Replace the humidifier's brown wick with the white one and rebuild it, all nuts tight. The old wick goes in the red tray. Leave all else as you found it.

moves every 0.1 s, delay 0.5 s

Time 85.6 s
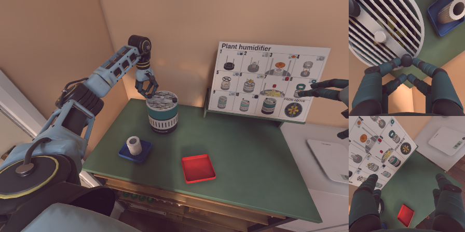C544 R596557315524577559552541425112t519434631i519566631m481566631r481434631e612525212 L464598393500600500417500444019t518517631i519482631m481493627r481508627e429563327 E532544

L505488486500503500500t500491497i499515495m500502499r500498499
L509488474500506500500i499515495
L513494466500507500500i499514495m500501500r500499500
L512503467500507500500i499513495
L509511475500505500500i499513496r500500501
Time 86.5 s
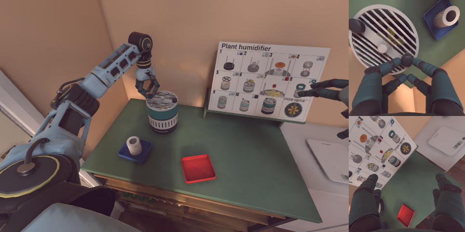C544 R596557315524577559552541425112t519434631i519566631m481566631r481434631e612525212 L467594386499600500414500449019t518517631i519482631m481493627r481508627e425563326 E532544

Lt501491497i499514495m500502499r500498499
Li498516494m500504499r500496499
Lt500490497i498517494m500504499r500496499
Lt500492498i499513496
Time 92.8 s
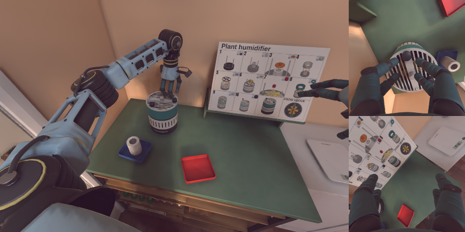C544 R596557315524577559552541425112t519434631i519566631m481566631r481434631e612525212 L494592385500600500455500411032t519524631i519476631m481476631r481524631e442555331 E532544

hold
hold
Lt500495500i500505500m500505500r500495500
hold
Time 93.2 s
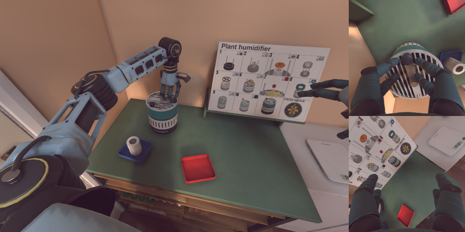C544 R596557315524577559552541425112t519434631i519566631m481566631r481434631e612525212 L493599385500600500454500411032t519524631i519476631m481476631r481524631e441557331 E532544

Lt500495500i500505500m500505500r500495500
Lt500495500i500505500m500505500r500495500
Lt500497499i500505499m500505499r500495499
Lt500493497i500511496m500510496r500490496
Lt500490496i500517493m500514494r500486494
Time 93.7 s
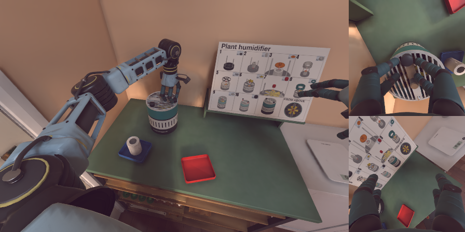C544 R596557315524577559552541425112t519434631i519566631m481566631r481434631e612525212 L493600385500600500454500411028t519522631i519478631m481478631r481522631e440558331 E532544

hold
L500499498500496500500t500489497i500517494m500508497r500492497
L499499494500477500500i500516494
L498499491500454500500
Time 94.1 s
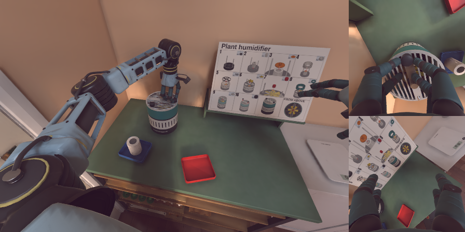C544 R596557315524577559552541425112t519434631i519566631m481566631r481434631e612525212 L493600385501600500454500411021t519518631i519481631m481484631r481516631e440558331 E532544

L499499488500437500500
L501499487500431500500
L504499487500430500500
L506499489500430500500
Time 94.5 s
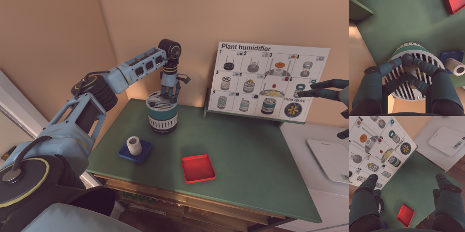C544 R596557315524577559552541425112t519434631i519566631m481566631r481434631e612525212 L493600385500600500457500410019t519518631i519483631m481494627r481507627e440558331 E532544

L508499490500430500500t500490497m500503499r500496499
L510499492500430500500
L511499494500430500500t500491497i500515495r500497499
L512499497500430500500i500514495m500502499r500498499
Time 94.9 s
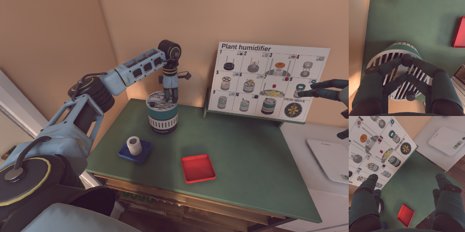C544 R596557315524577559552541425112t519434631i519566631m481566631r481434631e612525212 L493600382500600500527500404019t519517631i519482631m481494627r481506627e438559330 E532544

L512500499500429500500t500492497i500513495m500501499r500499499
L512500502500429500500t500493498i500512496m500501500r500500499
L511500504500429500500t500494498m500500501r500501500
L509499506500430500500t500493498i500513496m500501500r500499500
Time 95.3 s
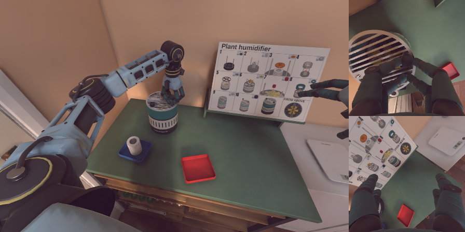C544 R596557315524577559552541425112t519434631i519566631m481566631r481434631e612525212 L496600379500600500590501456019t519517631i519482631m481493627r481506627e438560330 E532544

L507500508500430500500t500493497i500514495m500502499r500498499
L506500510501430500500
L503500510501430500500
L501499511501430500500t500493498i499516494m500503499r500497499
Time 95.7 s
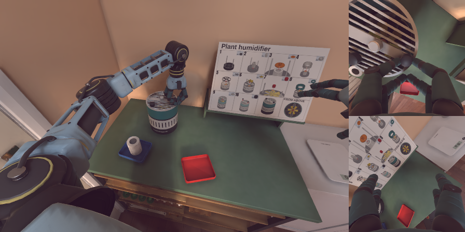C544 R596557315524577559552541425112t519434631i519566631m481566631r481434631e612525212 L500600379499600500592501538019t518517631i519481631m481493627r481507627e442561331 E532544

L498499511500430500500t500491497i499518493m500504498r500495498
L496500510500430500500i499518493m500505498
L494500509501430500500i499518493
L492500508501430500500i499517493m500504498
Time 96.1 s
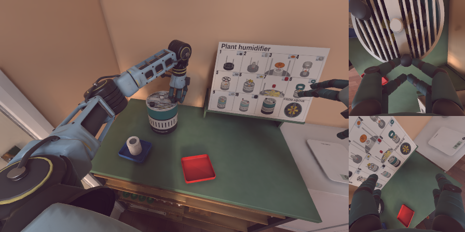C544 R596557315524577559552541425112t519434631i519566631m481566631r481434631e612525212 L502600382500600499532501595019t518516630i519481631m481493628r481507627e447561331 E532544

L490499506500430500500
L489500504500430500500
L488500501500430500500
L489500499500434500500
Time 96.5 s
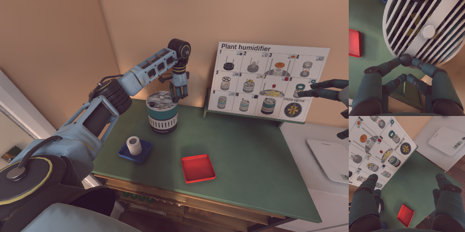C544 R596557315524577559552541425112t519434631i519566631m481566631r481434631e612525212 L502600386500600499451501587019t518517630i519482631m481494627r481506627e451561331 E532544

L492500498500453500500i499517494
Li499517494
L498500499i499517494
Li499517494
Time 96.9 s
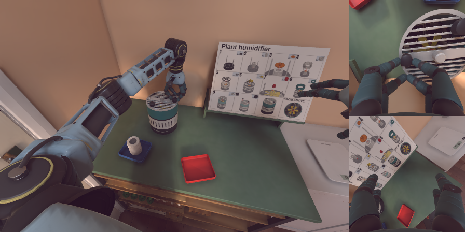C544 R596557315524577559552541425112t519434631i519566631m481566631r481434631e612525212 L499600388500600500402501521019t518517630i519482631m481494627r481506627e450562331 E532544

Li499517494
Lt500492498i499513496r500497499
Lt500497500i500504499m500501500r500499500
L500500499500501500500t500501500i500499500m500499500r500501500
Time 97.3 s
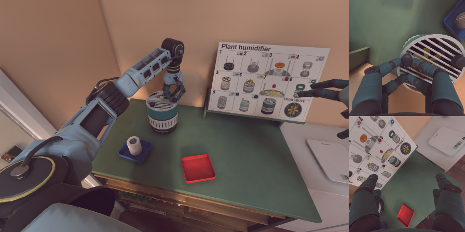C544 R596557315524577559552541425112t519434631i519566631m481566631r481434631e612525212 L496600388501600500405501470019t518517631i519482631m481494627r481506627e448563331 E532544

Lt500503500i500497500m500497500r500503500
L500500499500505500500t500505499i500495499m500495500r500505500
L503500500500523500500t500507500i500494500m500488502r500511502
L507499499501544500500t500503500i500497500m500487503r500512503
L510499498501560500500m500489503r500511503
L511498496501567500500
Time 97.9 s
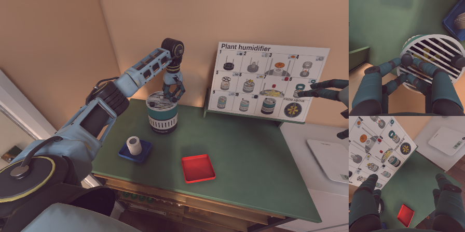C544 R596557315524577559552541425112t519434631i519566631m481566631r481434631e612525212 L496600388501600500405500470021t518518631i519481631m481493628r481507628e448563331 E532544

L510499494500569500500m500496501r500504501
L508499492500569500500
L507499491500569500500
L505499489501569500500r500501500
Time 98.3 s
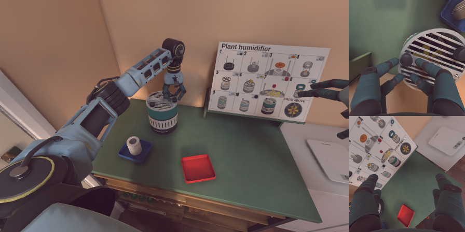C544 R596557315524577559552541425112t519434631i519566631m481566631r481434631e612525212 L497600388500600500400500493032t518524631i519476631m481483629r481516629e449563331 E532544

L503499488501569500500
L501500487500569500500
L499500488500569500500
L497500488499569500500
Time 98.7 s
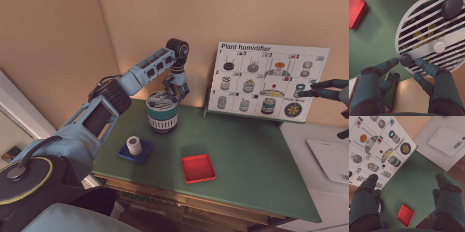C544 R596557315524577559552541425112t519434631i519566631m481566631r481434631e612525212 L501600387500600500426500568031t518524631i519476631m481477631r481523631e450561331 E532544

L495499489500569500500
L493499490500569500500
L491499492500569500500
L489499494499569500500
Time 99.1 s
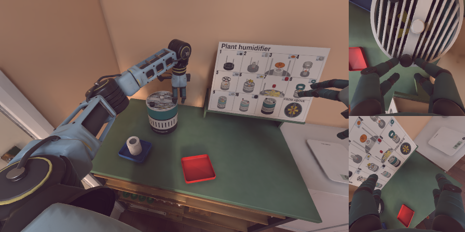C544 R596557315524577559552541425112t519434631i519566631m481566631r481434631e612525212 L502600383500600501501499600031t518524631i519476631m481476631r481524631e448561331 E532544

L489499496499569500500
L489499498500569500500
L489500500500569500500
L489499503500569500500
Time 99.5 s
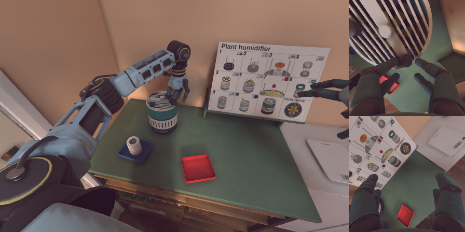C544 R596557315524577559552541425112t519434631i519566631m481566631r481434631e612525212 L501600380500600500574500567031t518524631i519476631m481476631r481524631e444561331 E532544

L490499505500569500500
L492499507500569500500
L494499508500569500500
L495499509500569500500
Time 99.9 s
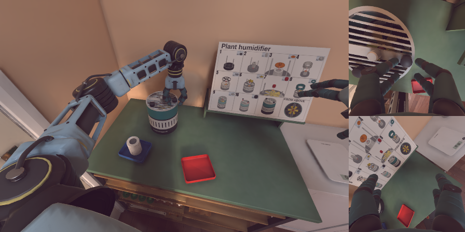C544 R596557315524577559552541425112t519434631i519566631m481566631r481434631e612525212 L498600379500600500599500490031t518524631i519476631m481476631r481524631e440560330 E532544

L498499509500569500500
L500499509500565500500
L501499506500546500500
L500500502500524500500
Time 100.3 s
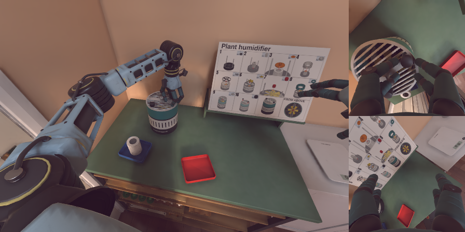C544 R596557315524577559552541425112t519434631i519566631m481566631r481434631e612525212 L494600380500600500559500420031t518524631i519476631m481476631r481524631e438559330 E532544

hold
hold
hold
L500499499t500496500i500505500m500505500r500495500
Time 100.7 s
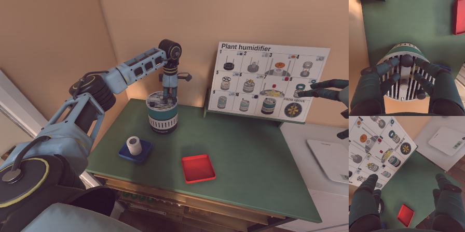C544 R596557315524577559552541425112t519434631i519566631m481566631r481434631e612525212 L493600384500600500482500402031t518524631i519476631m481476631r481524631e440558330 E532544

hold
Lt500496500i500505500m500505500
Lt500496500i500505500m500505500r500496500
Lt501500500i500501500m500501500r500499500
